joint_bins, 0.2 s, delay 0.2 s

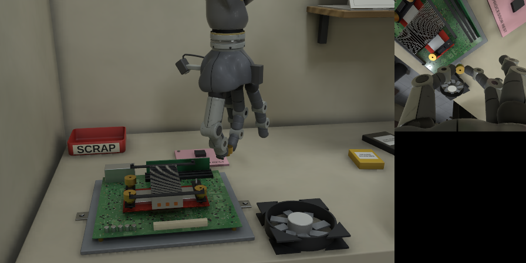R joints -53 35 -52 115 20 57 55, 533 75 120, -1 -3 -100, 0 -100 3, 17, tips 0 -21 175, 30 94 176, 0 19 178, -30 99 175. Torso joints 764. Base. Camera 202 707 398, 50 -80 -34, -85 -53 0

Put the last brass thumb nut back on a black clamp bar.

135 137 137 122 134 123 120 3 128 128 128 128 128 128 128 128 128 128 128 128 128 128 128 128
